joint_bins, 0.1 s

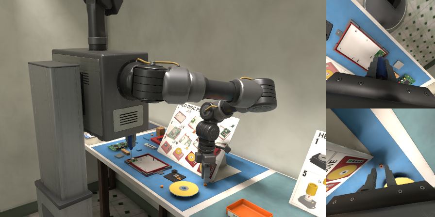R joints 83 31 -117 117 -64 -19 27, 401 -219 37, 0 0 -100, -57 -82 0, 24. L joints 91 13 -120 142 -70 -22 -121, 298 158 108, 1 0 -100, -40 92 0, 19. Torso joints 797. Base. Camera -483 -906 622, 66 71 -25, 73 -68 1

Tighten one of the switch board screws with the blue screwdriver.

127 128 128 127 129 127 127 55 127 129 128 127 128 127 86 0 130 128 128 128
